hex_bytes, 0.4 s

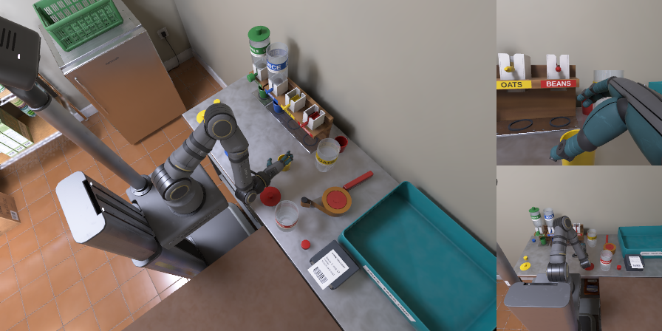R 9 982 525, 21 52 83, 90 -43 5, 72, tips 12 -3 105, 17 82 105, 3 81 105. Base. Camera 1082, -11 89 45, 99 12 0

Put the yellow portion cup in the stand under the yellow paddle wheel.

54F77A7247E2922CF21A3800800800800800800800800800800800800
